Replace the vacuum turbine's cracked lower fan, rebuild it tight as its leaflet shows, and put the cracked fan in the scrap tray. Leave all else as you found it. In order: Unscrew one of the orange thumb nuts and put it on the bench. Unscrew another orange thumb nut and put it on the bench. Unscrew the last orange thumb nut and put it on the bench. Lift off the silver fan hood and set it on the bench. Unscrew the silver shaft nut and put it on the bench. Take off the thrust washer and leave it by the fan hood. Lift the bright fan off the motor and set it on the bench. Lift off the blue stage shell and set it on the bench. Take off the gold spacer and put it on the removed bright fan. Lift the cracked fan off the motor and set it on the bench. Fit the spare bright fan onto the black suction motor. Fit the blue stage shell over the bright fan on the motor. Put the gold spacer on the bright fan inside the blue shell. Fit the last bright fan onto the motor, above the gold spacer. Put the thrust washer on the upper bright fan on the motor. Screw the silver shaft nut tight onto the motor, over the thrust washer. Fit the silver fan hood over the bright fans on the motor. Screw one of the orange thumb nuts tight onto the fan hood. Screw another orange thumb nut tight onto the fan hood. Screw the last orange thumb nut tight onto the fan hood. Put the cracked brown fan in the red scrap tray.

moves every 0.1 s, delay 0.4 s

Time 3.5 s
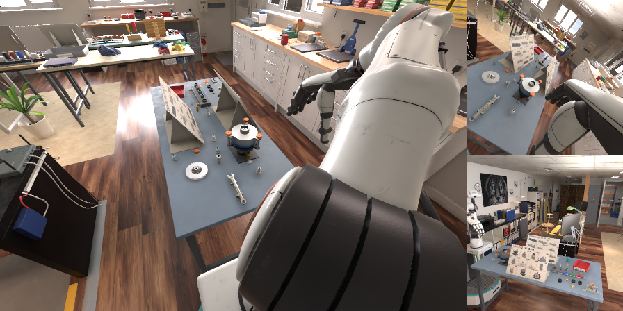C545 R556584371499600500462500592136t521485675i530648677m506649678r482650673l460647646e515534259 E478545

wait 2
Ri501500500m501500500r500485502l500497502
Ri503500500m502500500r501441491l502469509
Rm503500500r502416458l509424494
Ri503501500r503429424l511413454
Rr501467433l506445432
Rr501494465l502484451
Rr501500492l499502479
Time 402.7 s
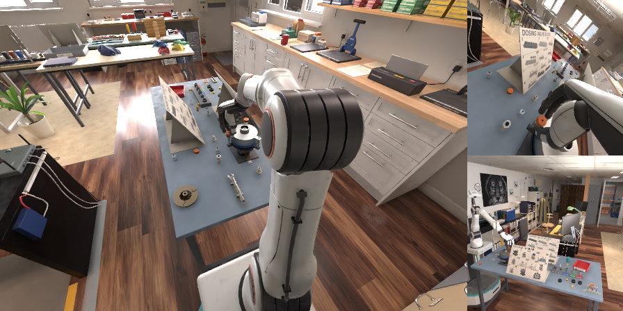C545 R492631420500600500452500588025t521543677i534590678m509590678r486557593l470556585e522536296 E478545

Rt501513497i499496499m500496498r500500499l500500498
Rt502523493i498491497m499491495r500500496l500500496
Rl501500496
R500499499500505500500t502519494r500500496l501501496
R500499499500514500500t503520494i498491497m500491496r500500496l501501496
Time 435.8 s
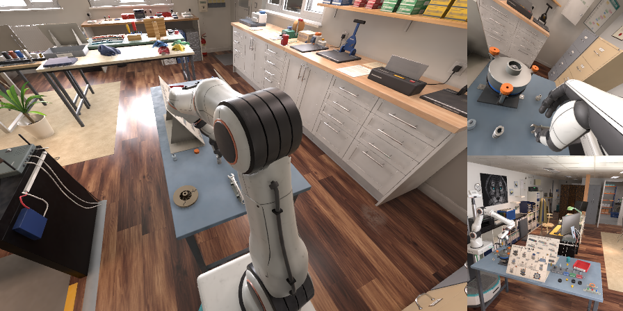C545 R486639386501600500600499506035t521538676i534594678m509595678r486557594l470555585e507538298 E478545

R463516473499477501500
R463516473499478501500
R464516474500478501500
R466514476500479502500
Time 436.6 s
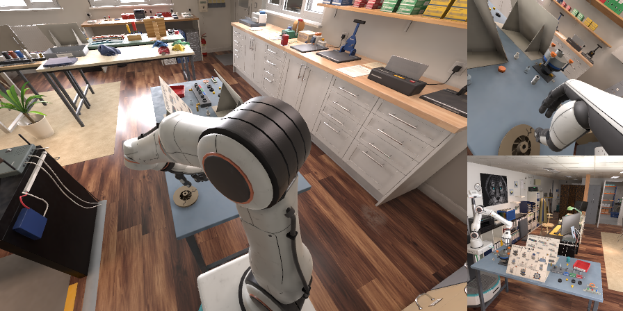C545 R454654363501600501573499568035t521538676i534594678m509595678r486557594l470555585e505536286 E478545

R498500499
hold
hold
R501499500500500501500
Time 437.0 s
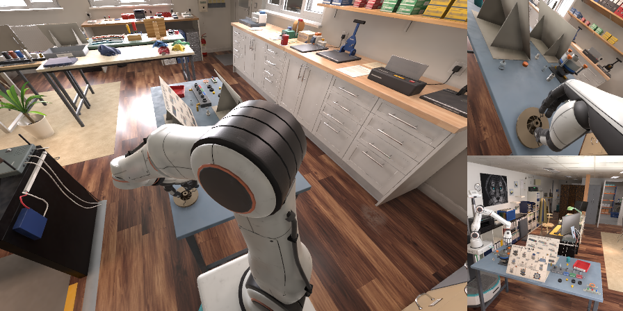C545 R446658357501600500560499580035t521538676i534594678m509595678r486557594l470555585e504536284 E478545

hold
R502501500
R503506501t501507499i500497499m500497499r500501498l500501499
R503511502501501500500t500502500i500499500m500498500r500500499l500501500
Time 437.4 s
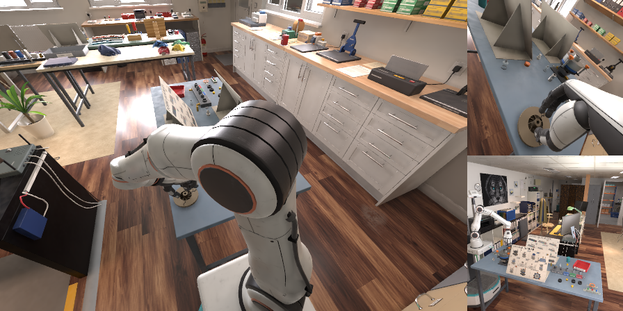C545 R446658357500600500560500580035t521538676i534594678m509595678r486557594l470555585e504536284 E478545

R502514502t501508498i499496499m500496499r500500498l500500498
R501513500t500497501i500502501m500501501r500500499l501500500
R502510500i500501501r500500501l500500501
R501506500t499496501m500501501l500500501
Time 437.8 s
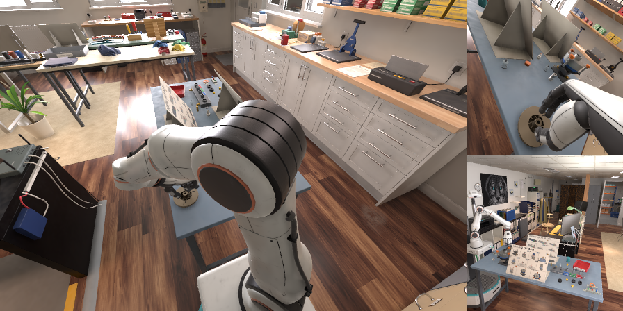C545 R446660358500600500560500580029t522542676i534592677m509593677r486557593l470556584e503536285 E478545

R501503500
hold
hold
Rt500503501i500495500m500496500
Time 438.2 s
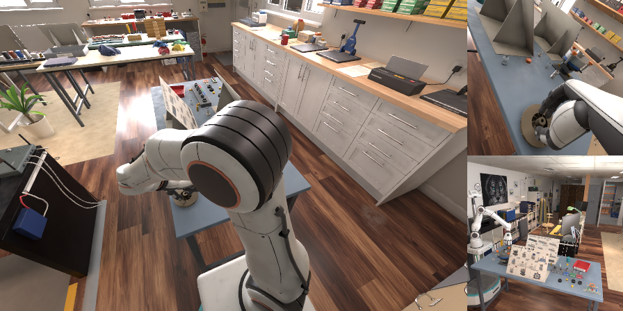C545 R447665358500600501561500580032t521540677i533594678m509593678r486557594l470556585e500537286 E478545

Rt500509501i500489500m500490500
Rt500512500i500487500m500488500
R502501500500500500500t501508498i500496499m500497499r500500499
Rt502514495i499494497m499494496r500500496l501501497
Rt502520493i498492496m499491495l501501496
Ri498491497r500500496
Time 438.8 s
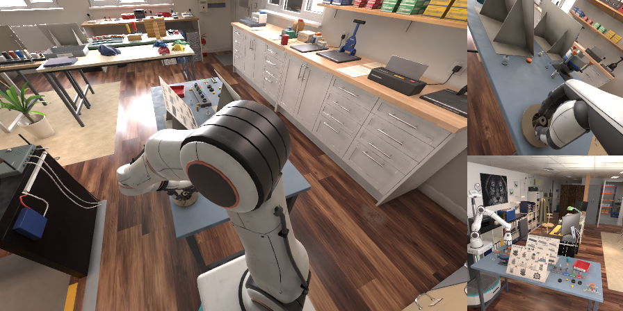C545 R446665358499600500560500580022t521543678i534586679m509587678r486557594l469556585e500537286 E478545

Ri498491497r500500496l501501496
Rt501518494i498490497r500500496
Rr500501496l501501497
Rr500501496l500501497
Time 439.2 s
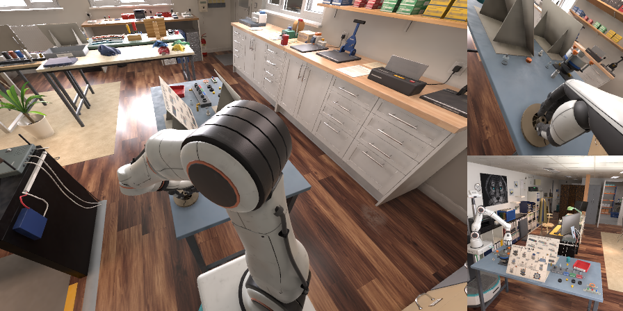C545 R447665358499600500561500580011t522551676i533583677m509583677r486557590l470556581e500537286 E478545

hold
Rr500501496l500501497
hold
R502500501r499501497l500501497
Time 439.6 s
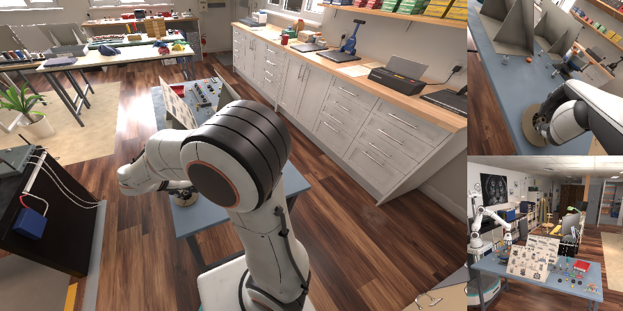C545 R447665358500600500561500580011t521551676i533583678m509583677r486557586l470558577e500537286 E478545

hold
R501500500r499502498
hold
hold
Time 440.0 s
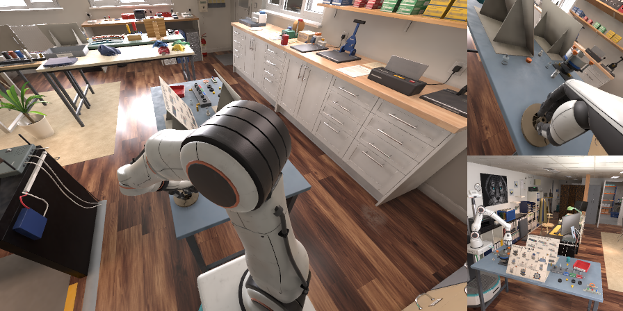C545 R447665358500600501561500580011t521551676i533582678m509583677r486558581l470559574e500537286 E478545

R501493500
R501483500
R501472500
R501466500
R501463499
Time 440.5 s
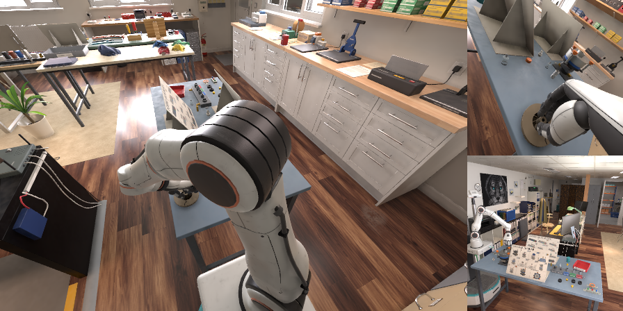C545 R447665358500600500561500580010t521551676i533582678m509583677r486560580l469559572e501537286 E478545

R501463500
R501468500
R502477500
R501486500
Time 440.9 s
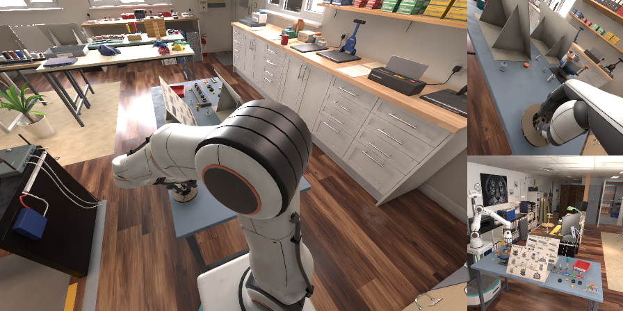C545 R447653358499600501560500580010t520551676i533582678m509583677r486560580l469559572e508535282 E478545

hold
hold
hold
R501499500 E512505
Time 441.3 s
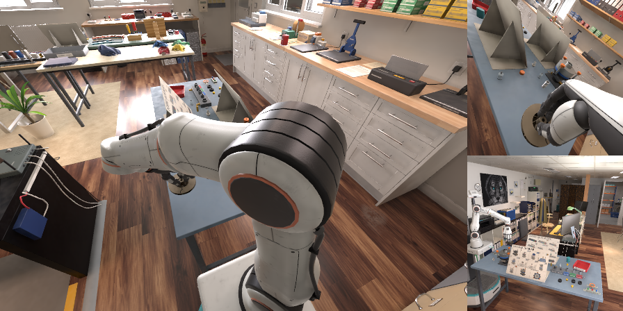C545 R447641358499600501560500580010t520551676i533582678m509583677r486560580l469559572e512534279 E478545

E538516
E572529
E600541
E611545
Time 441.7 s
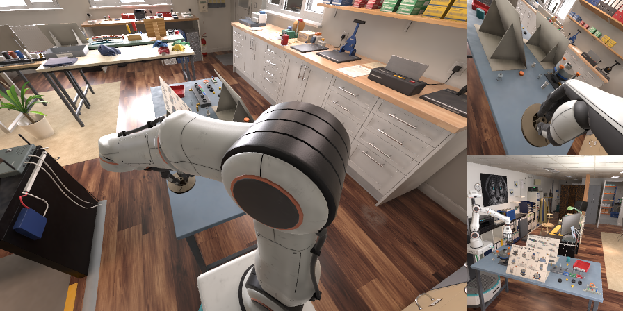C545 R447640358500600500561500580010t520551676i533582678m509583677r486560580l469559572e512534279 E478545

E603542
E577532
hold
hold
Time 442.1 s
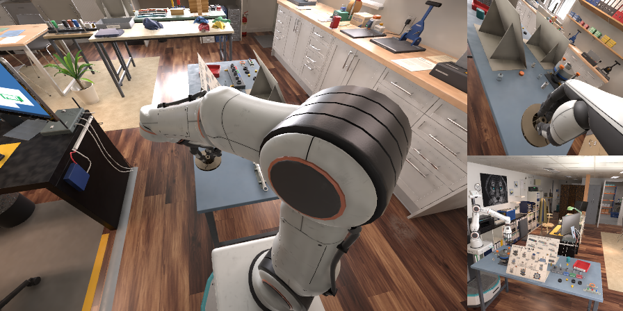C552 R489638369500600500582500557010t520551676i533582678m509583677r486560580l469559572e527531275 E496552

hold
hold
Rr501500500
Ri498490496r501501500l499500500
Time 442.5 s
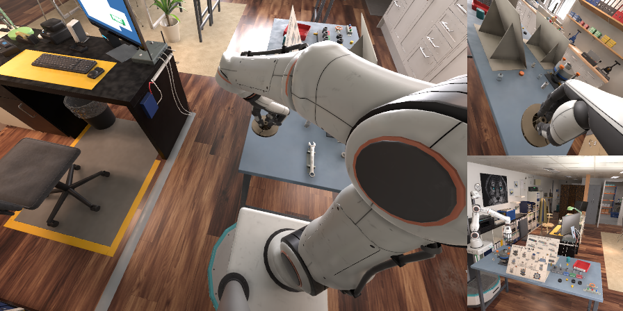C560 R533635367500600501596500528010t520551676i533582678m509583677r486560580l469559572e539529266 E514560

hold
Rm500492497 B500501500
Rt502518494l501500500 B500506500
B500514500
Rr499501499 B500523500
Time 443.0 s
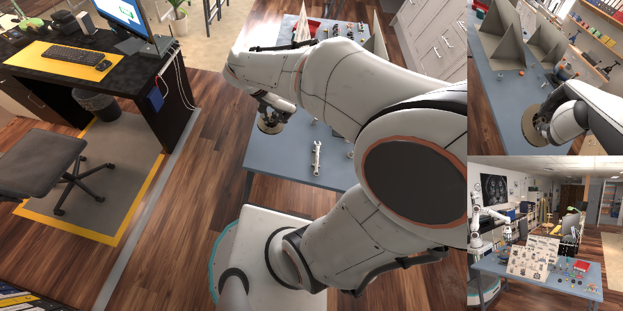C560 R534635367500600501596500527010t520551676i533582677m509583677r487560580l468559572e539529265 E515560

B500530500
B501536500
B501542499
B501549499
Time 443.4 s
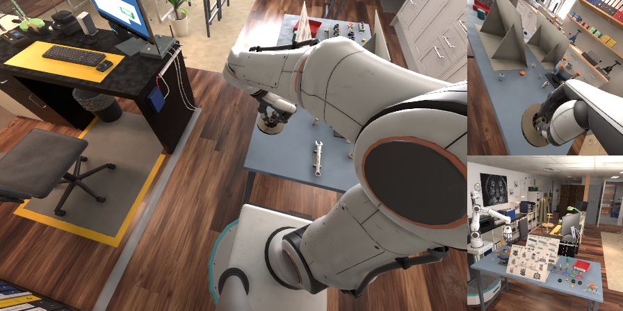C560 R534635367499600501596500527010t520551676i533582677m509584677r487561580l469560572e537529266 E515560

B500555500
B500560500
B501563499
B501567499
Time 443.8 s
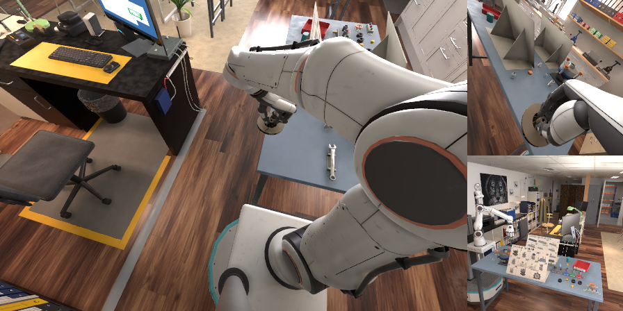C560 R534635367500600501596500527010t520551676i533582677m509584677r486561579l468559572e536529266 E515560

B500568500
B500570500
B501570499
B501571499
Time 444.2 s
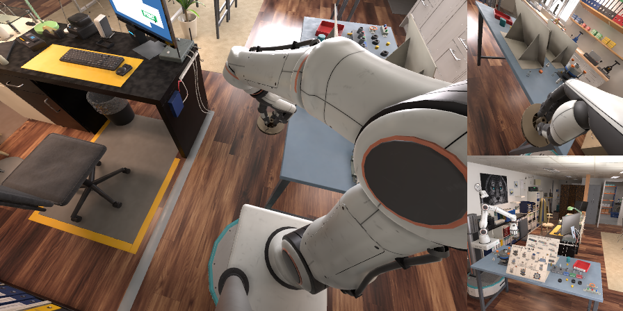C560 R534635367500600501596500527010t520551676i533582677m509584677r486561579l468559572e536529266 E515560

B501570500
B501566500
B501564499
B500561499
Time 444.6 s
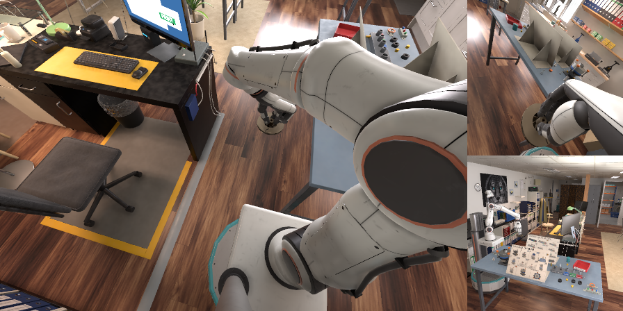C560 R534635367500600501596500527010t520551676i533582677m509584677r486561579l468559572e535529266 E515560

B500555500
B501550500
Rt504518494 B501546499
B500539499
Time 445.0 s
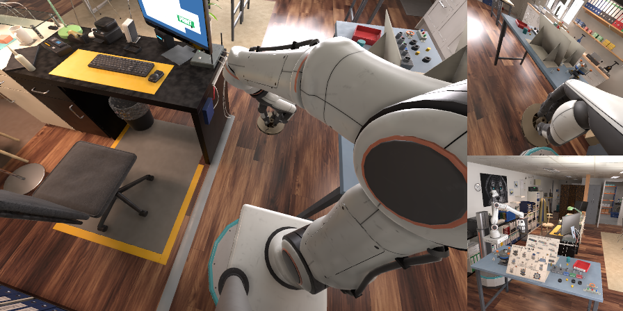C560 R535635367500600501596500527010t520551676i533582677m509584677r486561579l468559572e536529266 E515560

B500532500
B500523500
B500516500
B500508500
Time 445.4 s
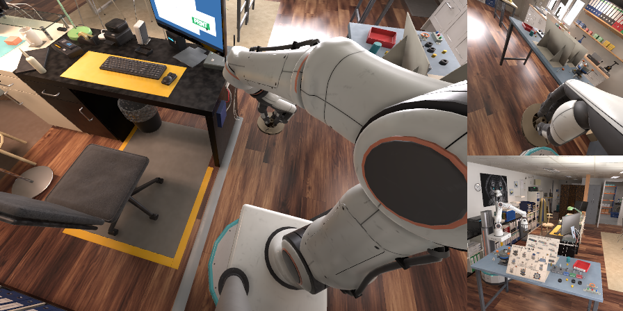C560 R535635367500600501596500527010t520551676i533582677m509584677r486561579l468559572e537529266 E515560

hold
hold
hold
hold
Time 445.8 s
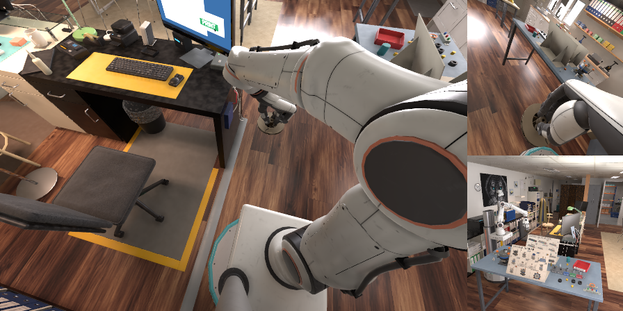C560 R535635367500600501596500527010t520551676i533582677m509583677r486561579l468559572e539528265 E515560

hold
B503500500
B507500500
B513500500
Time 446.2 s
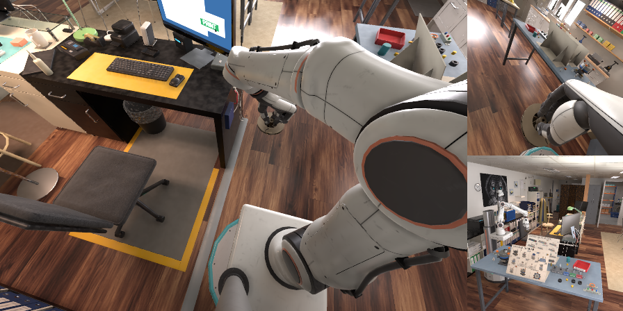C560 R534635367500600501596500527010t520551676i533582677m509583677r486561579l468559572e539529265 E515560

B518500500
B524500501
B529501501
B533501500
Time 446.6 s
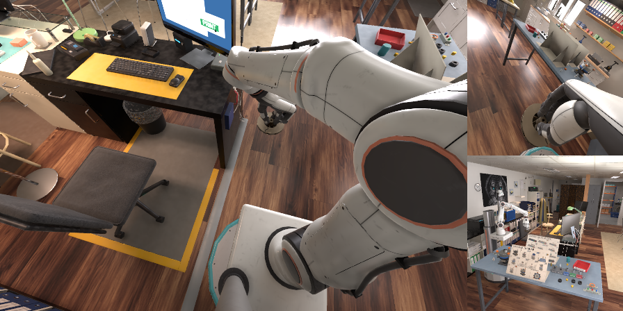C560 R534635367500600501596500527010t520551676i533582677m509583677r486561579l468559572e540529266 E515560

B538500500
B542500501
B546501501
B550501500
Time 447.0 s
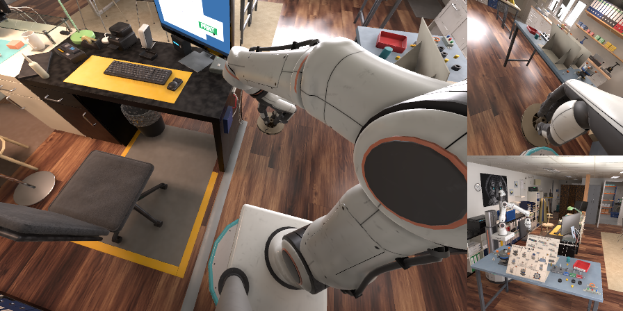C560 R534635367500600501596500527010t520551676i533582677m509583677r486561579l468559572e540529267 E515560

B555501500
B558501501
B562501501
B565500501
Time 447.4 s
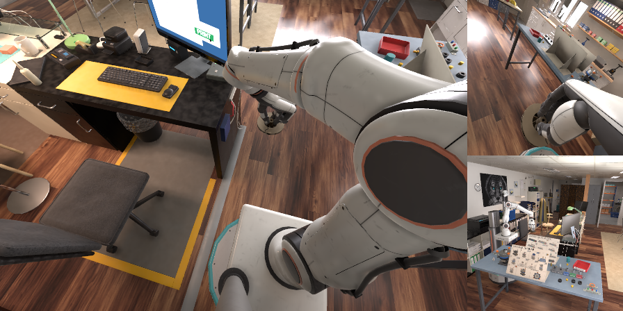C560 R534635367500600501596500527010t520551676i533582677m509583677r486561579l468559572e540529269 E515560

B566500501
B568501501
B570501501
B572501501
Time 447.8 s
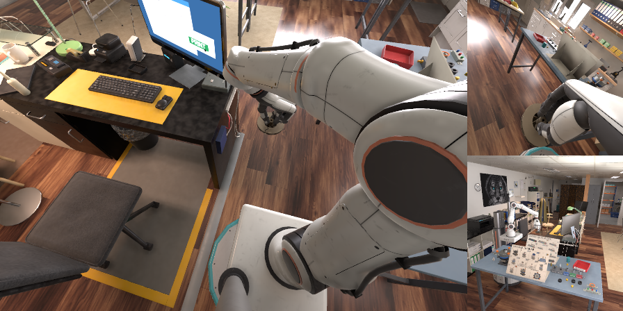C560 R534635367500600501596500527010t520551676i533582677m509583677r486561579l468559572e540529269 E515560

B573501501
B574501501
B573501501
B574501501
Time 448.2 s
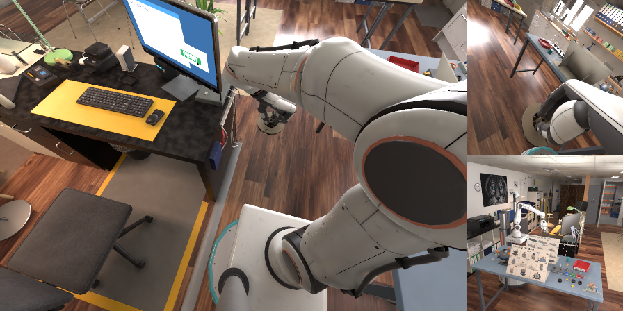C560 R534635367500600501596500527010t520551676i533582677m509583677r486561579l468559572e540529269 E515560

B572501501
B573501501
B572501501
B569501501
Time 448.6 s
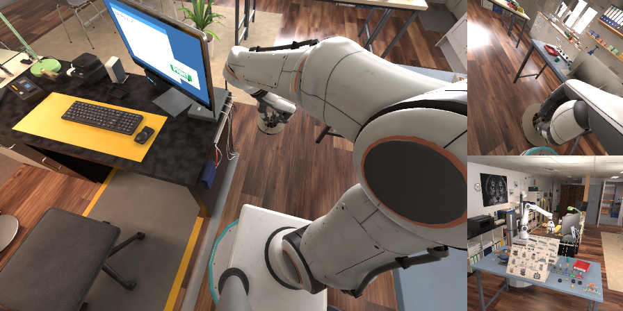C560 R534635367500600501596500527010t520551676i533582677m509583677r486561579l468559572e540529269 E515560

B566501501
B565501501
B562501501
B559500500
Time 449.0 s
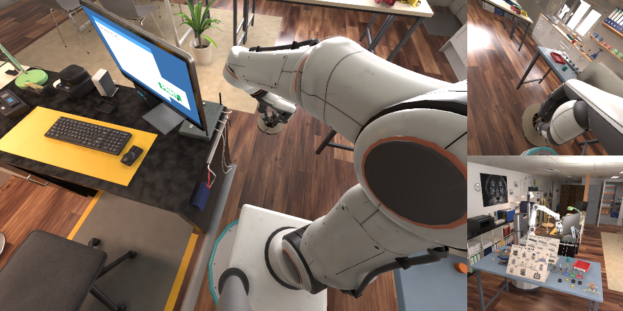C560 R534635367500600500596500527010t520551676i533582677m509583677r486561579l468559572e540529269 E515560

B556500500
B551501501
B547501501
B544501501
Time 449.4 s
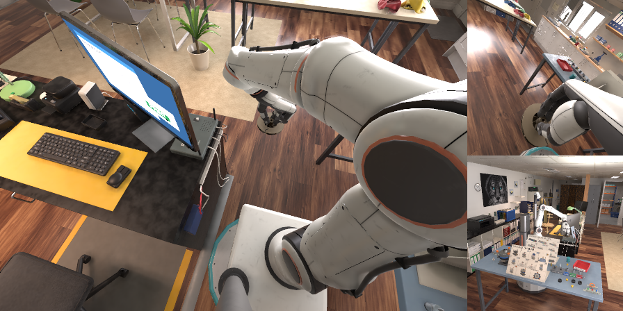C560 R534635367500600500596500527010t520551676i533582677m509583677r486561579l468559572e540529268 E515560

B539501500
B535500500
B530500501
B525500501
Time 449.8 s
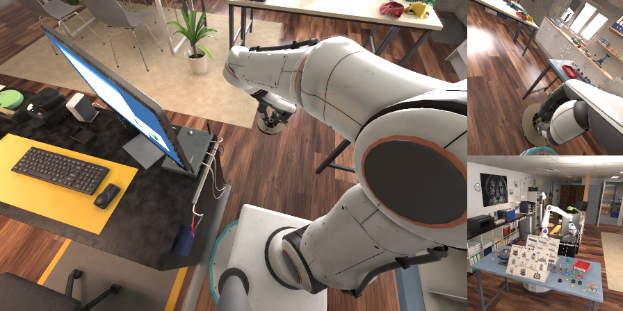C560 R534635367500600501596500527010t520551676i533582677m509583677r486561579l468559572e540529267 E515560

B520500500
B514500500
B509501500
hold
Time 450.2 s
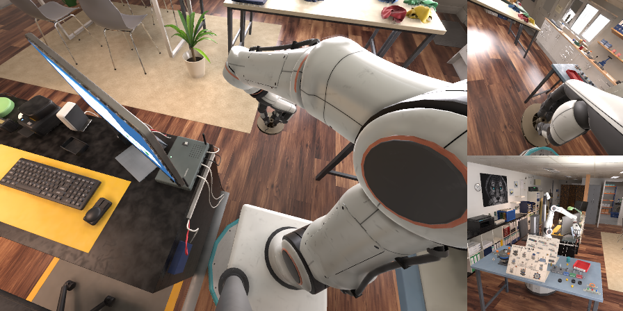C560 R534635367500600500596500527010t520551676i533582677m509583677r486561579l468559572e539529266 E515560

hold
hold
hold
R510499498500501500500
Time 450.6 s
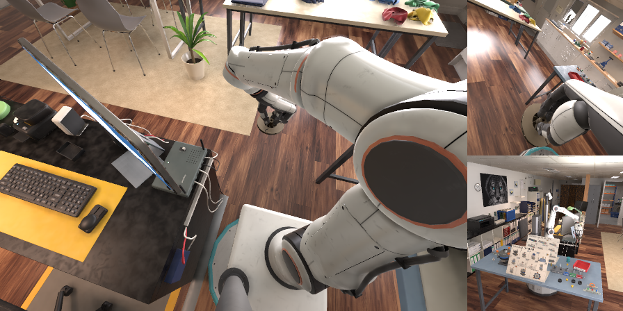C560 R534635367500600500596500527010t520551676i533582677m509583677r486561579l468559572e539529265 E515560

R521499497500502500500
R534500495500504500500
R544500493500505500500
R552500492500505500500
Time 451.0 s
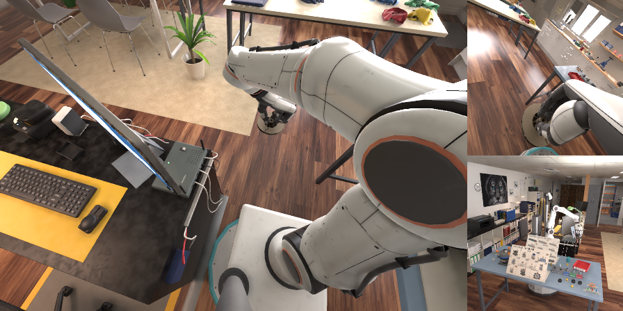C560 R535635367500600501596500527010t520551676i533582677m509583677r486561579l468559572e540528265 E515560

R556500491500506499500
R558500491500507499500
R557500491500506499500
R558500491500506498500
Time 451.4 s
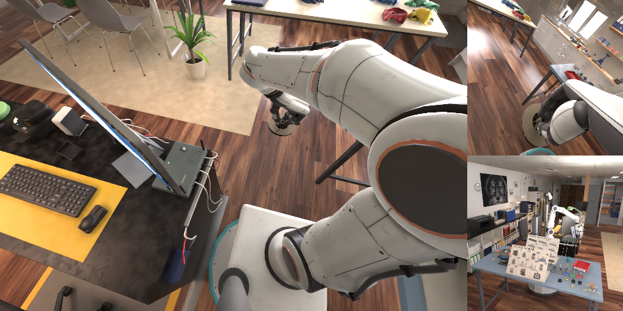C560 R551635365499600500598501522010t520551676i533582677m509583677r486561579l468559572e543528261 E515560

R559499492500507498500
R558499492500507498500
R558500492501507498500
R557501491501506498500
